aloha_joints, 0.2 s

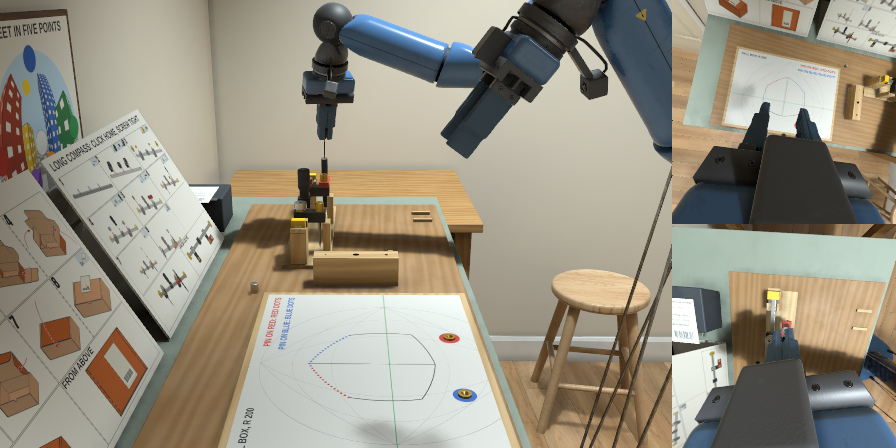R joints 10 33 76 -15 -101 61, 634 -373 204, 9 -28 -96, -97 -25 -2, 5. L joints 10 -1 145 6 -108 -6, 458 257 320, 59 0 -81, 0 -100 0, 40. Torso joints 826. Base. Camera 574 1010 475, 3 -95 -32, -100 -3 -1
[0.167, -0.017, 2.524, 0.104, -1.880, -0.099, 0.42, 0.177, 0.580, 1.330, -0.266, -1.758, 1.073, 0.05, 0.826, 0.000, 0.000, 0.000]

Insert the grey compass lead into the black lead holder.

[0.167, -0.017, 2.523, 0.104, -1.880, -0.099, 0.42, 0.177, 0.561, 1.265, -0.262, -1.674, 1.094, 0.00, 0.826, 0.000, 0.000, 0.000]
